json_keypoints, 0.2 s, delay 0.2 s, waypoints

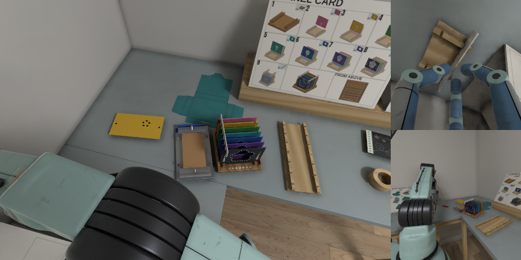R 505 348 60, 0 0 -100, -64 77 0, 18, tips 0 -17 147, 14 9 147, -15 9 147. Base. Camera 168 127 638, 45 -32 -83, -58 -81 0
{"arm": {"points": [504.5, 347.7, 180.1, 517.1, 333.6, 60.1, 492.8, 363.0, 60.1], "thumb": [0.0, -17.3, 146.8], "index": [14.5, 8.6, 146.8], "middle": [-14.6, 8.6, 146.9]}, "base": [0.0, 0.0, 0.000]}

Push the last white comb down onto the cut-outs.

{"arm": {"points": [503.7, 347.7, 162.8, 516.2, 333.7, 42.8, 492.5, 363.0, 42.9], "thumb": [0.0, -16.7, 147.1], "index": [14.5, 8.7, 146.8], "middle": [-14.7, 8.8, 146.9]}, "base": [0.2, -0.4, 0.000]}
